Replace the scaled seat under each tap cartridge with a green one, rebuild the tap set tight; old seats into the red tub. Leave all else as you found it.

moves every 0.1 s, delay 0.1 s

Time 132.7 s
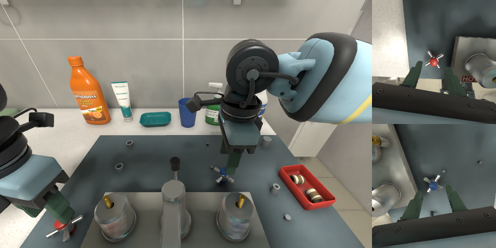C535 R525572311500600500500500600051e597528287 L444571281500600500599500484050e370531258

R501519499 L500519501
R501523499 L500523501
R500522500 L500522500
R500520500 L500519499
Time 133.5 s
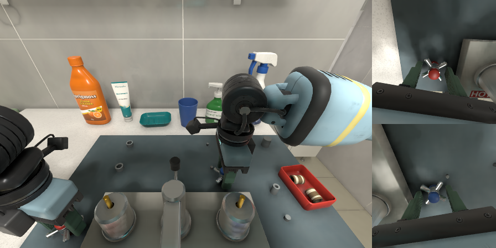C535 R525586310500600500500500600051e599536288 L444586282500600500599500484050e369538258

R500501500
hold
R500500500500500500471 L500500500500500500472
hold
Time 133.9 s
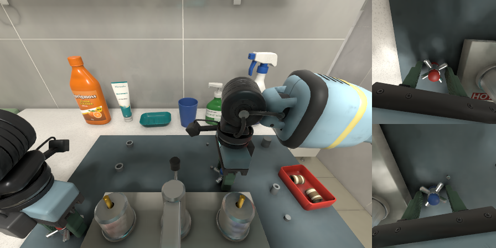C535 R525587310500600500500500600048e599536288 L444586281500600500599500484050e369538258

hold
hold
R500499500500500500490 L500499500500500500490
R500491499500499500490 L500493500500500500490e502494500
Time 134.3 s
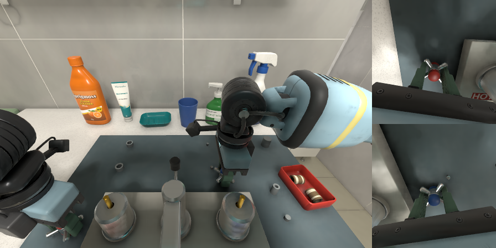C535 R525587310500600500500500600031e599536288 L444586281500600500599500484031e369538258

R500482498500497500500 L501485500500501500490e502489500
R500473492500491500500 L503476500500506500500
R499469486500486500500e501482496 L506470500500511500500
R499467481500484500500 L511466500500513500500
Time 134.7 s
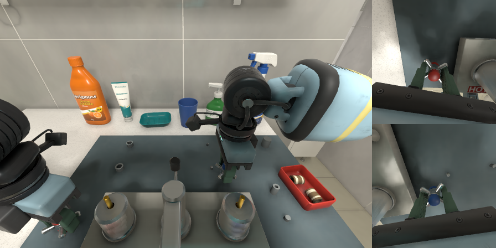C535 R525578308500600500491500600031e599531287 L444578281500600500597500478031e371533259

R498467478500483500500 L516465500500513500500
R498469476500483500500 L520467500500513501500
R498470474500483500500 L523470499500513501500e522478517
R498471473500483500500 L527473499500513500500
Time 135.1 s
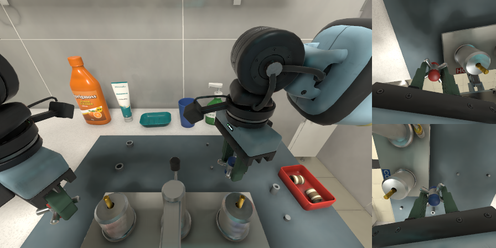C535 R524564298500600500466500594031e599524286 L452563281500600500591500459031e379524267

R497473472500484500500e498478493 L529475500500513500500
R497478473499484500500e499475491 L530480500500513500500
R498484475499483500500e499483493 L530486500500513499500
R498495481500483500500 L524494500500513499500
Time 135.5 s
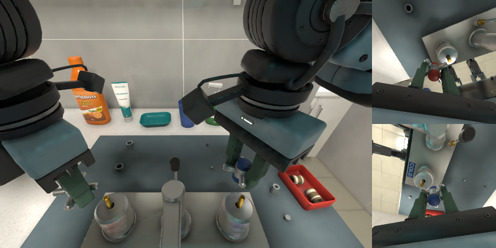C535 R523553286500600500443500582031e598515283 L465554281499600500581500441031e391517275

R499504489500485500500 L515500500500512500500
R499505495500491500500 L507502501500508500500
hold
hold
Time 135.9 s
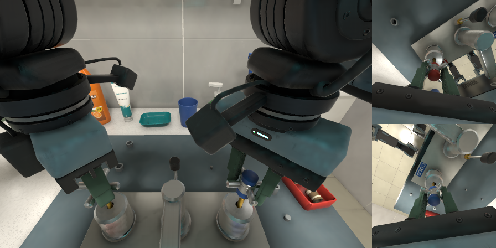C535 R523554281500600500429500571031e598516283 L471553281500600500571500430031e395517277

hold
hold
R501503500 L500504499
R501507500 L500507499
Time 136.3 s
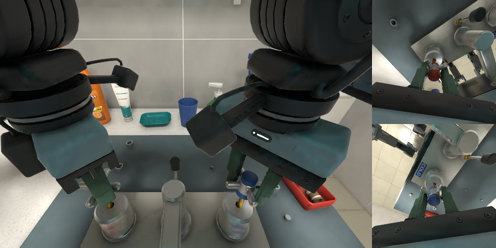C535 R523554282500600500429500571031e598516283 L471553281500600500571500430031e395518278

R500509500 L500509500
R500509500 L500509501
R500508500 L500507500
R500506500 L500505500
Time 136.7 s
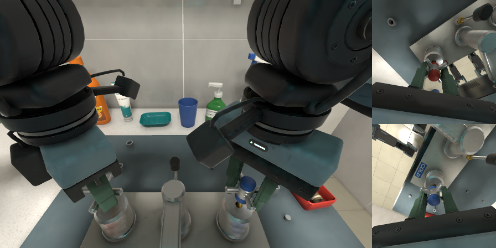C535 R523558281500600500429500571031e598519284 L471557281500600500572500430031e395520278

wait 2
L500500500
hold
R500500500 L500501500
R500504500 L500504500
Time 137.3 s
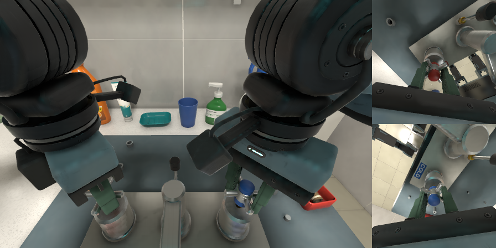C535 R523559281500600500430500571031e598519284 L471558281500600500572500430031e395520278

R500509500 L500508499e498500499
R500511500 L500511500
R500511500 L500511500
R500513500 L499514500
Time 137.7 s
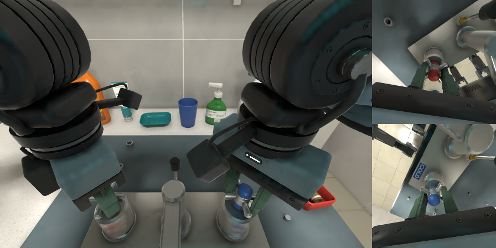C535 R523562282500600501430499571031e599521285 L471561282500600501572500430031e394521279

R500515501 L499517501
R500516501
R500515501
R500510501 L500511500
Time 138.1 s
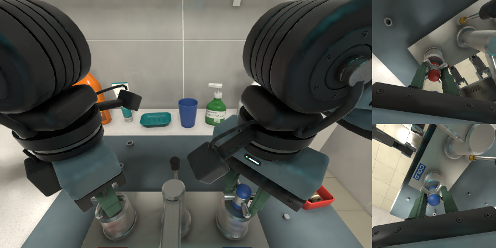C535 R523562282499600502430498571031e599521285 L471561282501600501572501430031e394521279

R501505501 L500505500
R501501500 L500501500
R501497500 L499498500
L499497500
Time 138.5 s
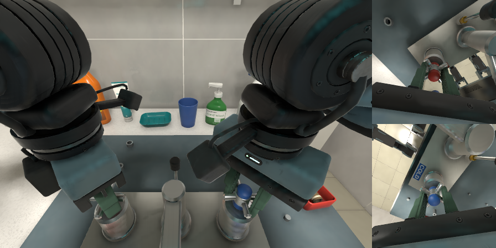C535 R523561281499600500430500571031e599521285 L471561281500600500572500430031e394521278

R500497500
hold
hold
R500497500500500500513 L500498500500500500513
hold
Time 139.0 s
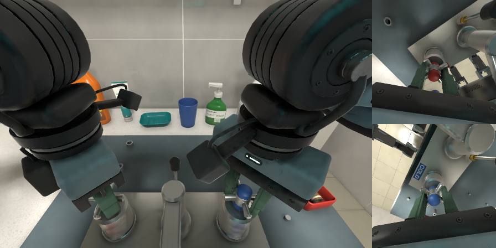C535 R523561281499600500430499571037e599521285 L471561281500600500572500430032e394521278

hold
hold
R501496500500500499536e500494498 L499495500500500500536
R503487500e502491496 L498486500
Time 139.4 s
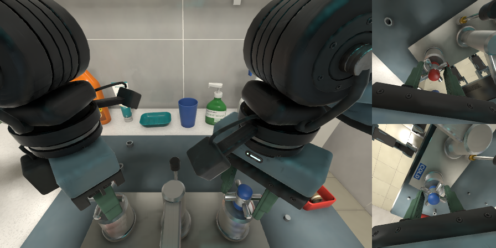C535 R523560281500600500430500571058e599520284 L470560281500600500571500430058e394521278

R509476501e506490493 L491477501
R519468503e514491489 L481469502
R526465503e518490485 L474465503
R528464503e518490484 L472465504
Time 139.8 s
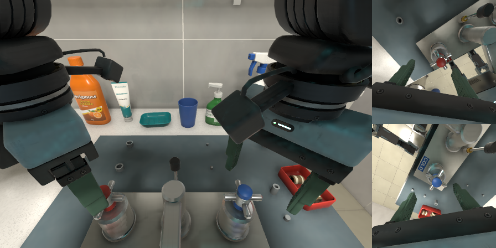C535 R530547283500600500430500571080e604515279 L463547282501600500572500430080e389517273

R525469503e516492486 L475469503500500501500
R519476503 L481476502
R512486502 L488486502
R505494501 L495494501
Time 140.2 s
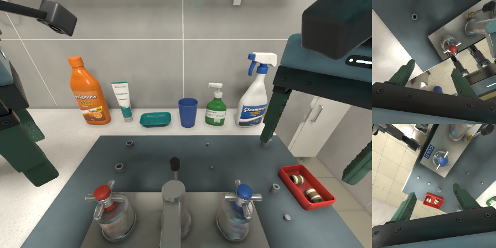C535 R539536284500600500430500571080e609513275 L455536283500600500572500430080e386515269

L499499501
R500501500500499500500
hold
hold
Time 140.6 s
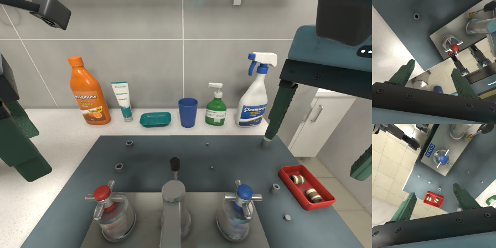C535 R539536284500600500429500571080e609513275 L454536283500600500572500430080e386515269

R500500500
hold
hold
hold
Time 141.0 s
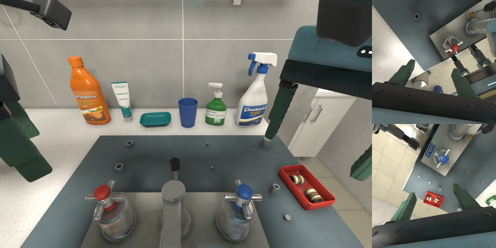C535 R539536284500600500429500570080e609513275 L454536283500600500572500430080e386515269

hold
hold
hold
hold
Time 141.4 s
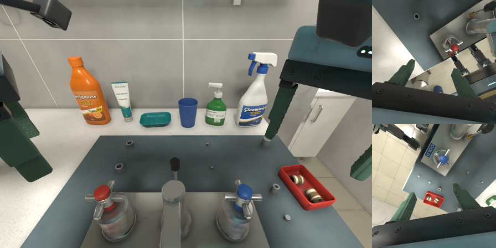C535 R539536284500600500429500570080e609513275 L454536283500600500572500430080e386515269

done
